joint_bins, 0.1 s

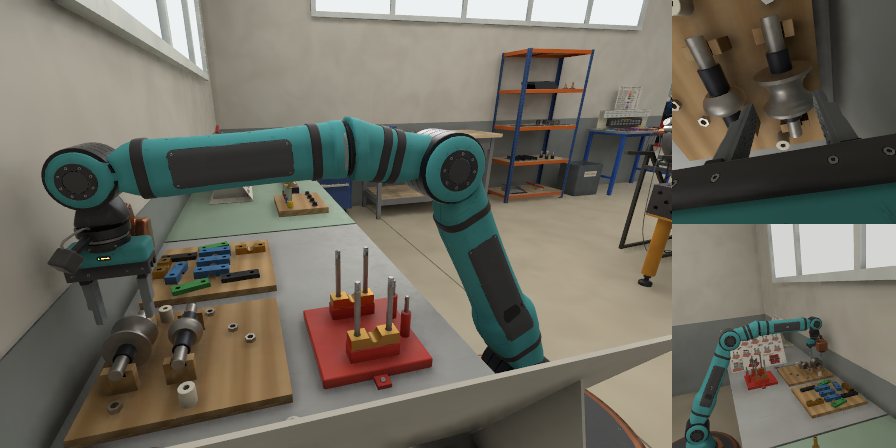R joints 0 22 71 0 87 90, 881 4 964, 0 0 -100, 100 0 0, 60. Base. Camera 667 551 1282, -23 -91 -34, -97 25 -1

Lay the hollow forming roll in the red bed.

128 128 128 128 128 128 139 128 128 128
